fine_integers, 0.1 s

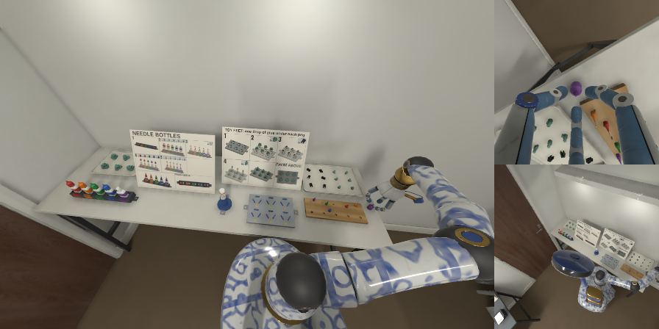R 281 -524 833, 2 0 -100, -20 98 0, 31, tips 0 -24 147, 20 12 147, -21 12 147. Base. Camera 18 135 1507, 67 -14 -73, -20 -98 0
28118,-52411,83342,-3144,31092,-50,3137,0,-2386,14680,2021,1161,14658,-2082,1172,14653,0,0,0

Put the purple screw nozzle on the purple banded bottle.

28211,-52451,81617,-3150,31117,-178,3104,0,-2320,14677,2029,1160,14654,-2059,1181,14647,-2,-9,-1
